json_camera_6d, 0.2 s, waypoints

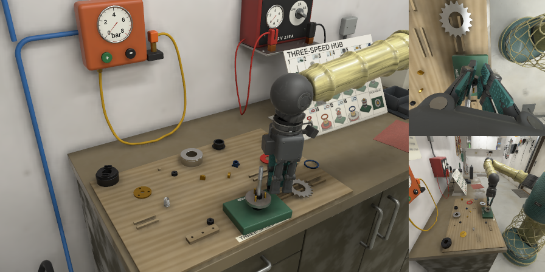R 178 112 902, -1 86 50, 15 50 -85, 13. Camera 654, 1 -86 -51
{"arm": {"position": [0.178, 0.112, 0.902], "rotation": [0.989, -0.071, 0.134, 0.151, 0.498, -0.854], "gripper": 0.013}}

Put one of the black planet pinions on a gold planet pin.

{"arm": {"position": [0.168, 0.115, 0.901], "rotation": [0.989, -0.070, 0.133, 0.151, 0.498, -0.854], "gripper": 0.006}}
